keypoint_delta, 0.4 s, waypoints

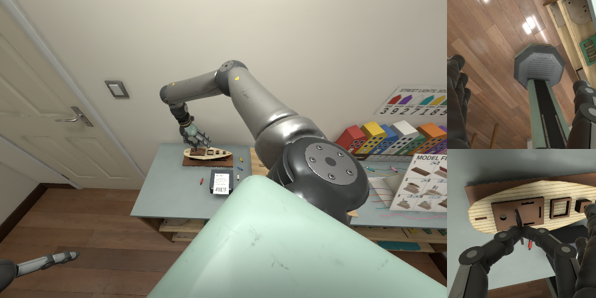R -157 609 567, 16 99 0, 99 -16 -4, 0, tips 0 -8 144, 23 80 144, 0 6 146, -23 78 145. L -432 464 -14, 0 100 0, 63 0 78, 126, tips 0 76 145, 23 -74 147, 0 -74 147, -23 -74 147. Base. Head -51 49. Camera 767, 0 75 66, 100 0 0

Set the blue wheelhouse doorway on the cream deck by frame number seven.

R501507500498501499498501500t500519489i500500500m500468479r500500500 L500500500 B500500500 E501500
